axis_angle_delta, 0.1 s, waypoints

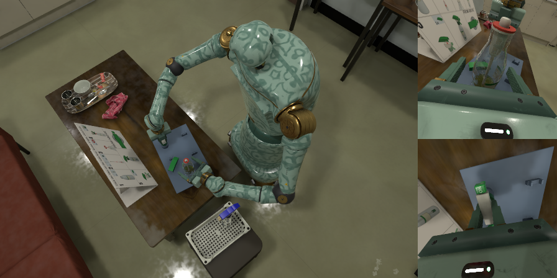R 607 -165 584, 0 0 -100, -100 -3 0, 19. L 557 46 615, 39 -88 -28, -91 -41 1, 92. Base. Camera 632 549 1866, -17 -42 -89, -89 45 -4

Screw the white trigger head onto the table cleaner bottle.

right position: -2.6 5.8 7.0; rotation: 0.00 0.01 1.00 25.6; gripper: 0.0
left position: 0.1 -0.3 -2.4; rotation: -0.85 -0.48 -0.24 5.3
base: 0.0 -0.1 0.0
